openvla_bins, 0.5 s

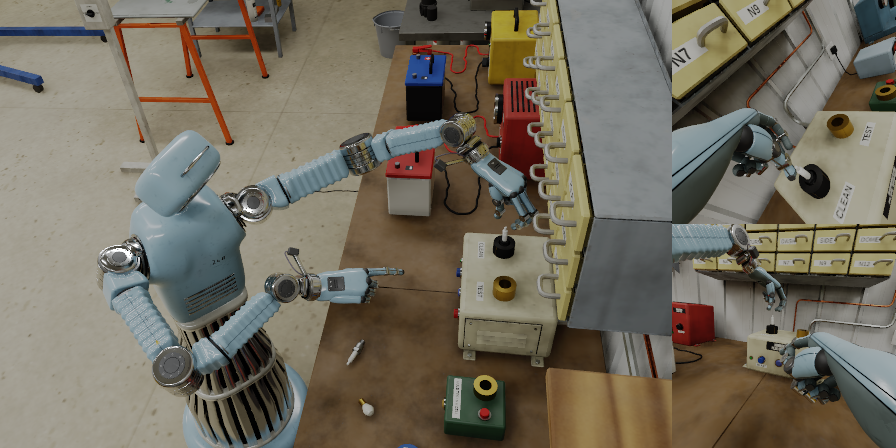R 86 145 1531, 33 20 92, 94 -14 -31, 0, tips 34 119 86, 32 167 127, 6 62 69, -10 58 62, -21 57 57. L 413 -15 1477, 10 74 67, -73 -40 55, 33, tips 16 -64 127, 26 -114 127, 6 -114 127, -9 -63 72, -20 -60 63. Camera 1283, -10 -74 -67

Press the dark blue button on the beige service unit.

131 148 147 128 128 128 0 128 128 128 128 128 128 128 128 128 128 128 128 128 128 128 128 128 129 128 128 128 79 128 128 128 128 128 128 128 128 128 128 128 128 128 128 128
